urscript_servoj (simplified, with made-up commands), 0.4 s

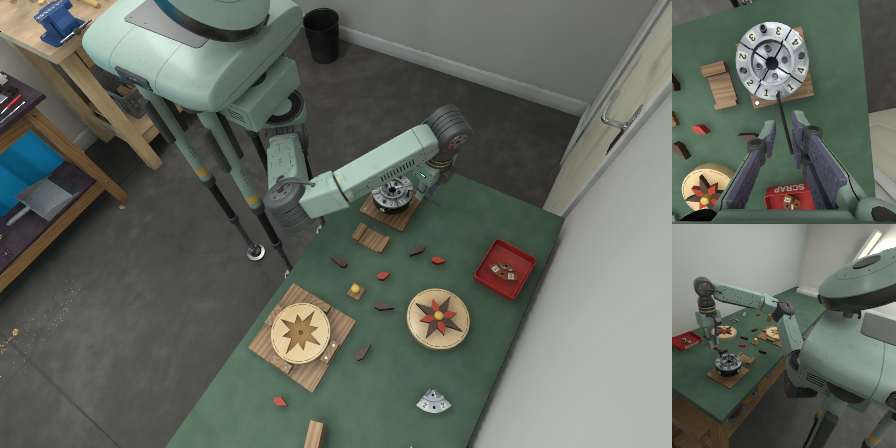R joints 53 110 -70 100 -61 109 -111, 656 9 143, -12 0 -99, 23 97 -3, 20. Torso joints 570. Base. Camera 838 -528 996, -34 35 -87, 84 54 -11
servoj([0.9288, 1.9152, -1.2248, 1.7449, -1.0572, 1.8968, -1.9457])
rq_move(212)
set_torso([0.570])
set_base([0.000, 0.000, 0.0000])

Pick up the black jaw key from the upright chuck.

servoj([0.9157, 1.8970, -1.2136, 1.7337, -1.0944, 1.9033, -2.1821])
